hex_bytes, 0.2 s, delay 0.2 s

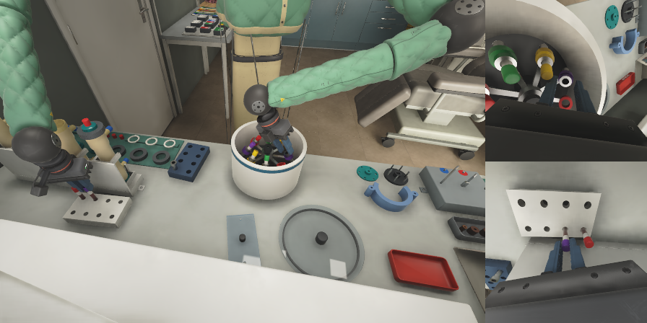R -494 568 433, -1 99 15, -99 1 -15, 15. L 151 526 567, 49 87 -9, 63 -42 -66, 33. Base. Camera 1429, 0 72 70, 100 -1 0

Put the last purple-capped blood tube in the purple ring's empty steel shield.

8246D47048448077F5FFF85887D6FE86E7B6800B3E801801803
